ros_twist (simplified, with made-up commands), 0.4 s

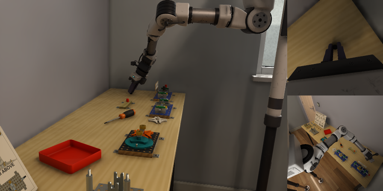R 869 -85 22, 50 -4 -87, -10 -100 -1, 14. Base. Camera 108 1233 350, 45 -87 -23, -89 -46 3

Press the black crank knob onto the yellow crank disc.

twist: {linear: {x: -0.009, y: 0.005, z: 0.026}, angular: {x: 0.00, y: 0.00, z: 0.00}}
gripper: {position: 0.000}
cmd_vel: {linear: {x: 0.000, y: 0.000}, angular: {z: 0.000}}
